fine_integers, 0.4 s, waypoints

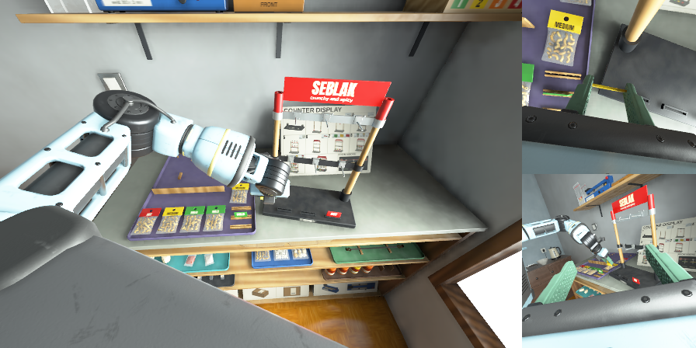R 362 -366 293, 40 90 18, 91 -40 -1, 101. L 519 160 104, 46 21 -86, 31 -95 -6, 45. Base. Head 21 42. Camera 110 29 585, 69 26 -67, 35 -94 0
36191,-36588,29307,-13433,-8683,-16124,10100,51910,16036,10424,-28680,-4387,-7654,4500,0,0,0,3619,7336

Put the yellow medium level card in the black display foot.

36172,-36581,29345,-13427,-8683,-16130,10100,53972,6463,9538,-28841,-3051,-7108,3504,5,28,-1,3628,7340
